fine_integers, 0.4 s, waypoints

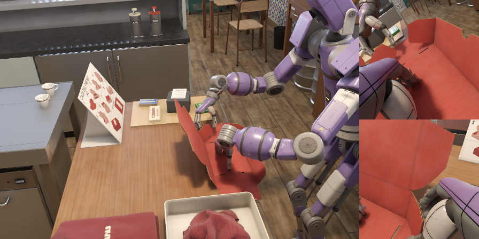R 517 -156 881, -14 48 -87, 98 17 -6, 42, tips 15 19 125, 21 76 126, 4 75 126, -12 76 122. L 473 41 836, -2 -2 -100, -2 100 -2, 96, tips 15 12 123, 21 -105 124, 4 -106 125, -13 -107 122. Base. Camera 733 1217 1764, -5 -86 -52, -99 10 -6
51693,-15555,88055,-17413,-20336,-3941,4210,1501,1851,12452,2080,7582,12552,356,7541,12563,-1237,7564,12155,47332,4120,83605,277,-31189,274,9600,1497,1189,12278,2129,-10546,12432,399,-10593,12505,-1254,-10689,12155,0,0,0

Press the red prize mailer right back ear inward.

50679,-9329,87682,-20543,-19755,-2756,4157,1484,1825,12454,2156,7545,12565,450,7546,12571,-1238,7550,12152,46997,4350,82643,200,-31127,-321,9600,1496,1190,12277,2066,-10627,12364,407,-10226,12777,-1257,-10691,12154,12,-3,3
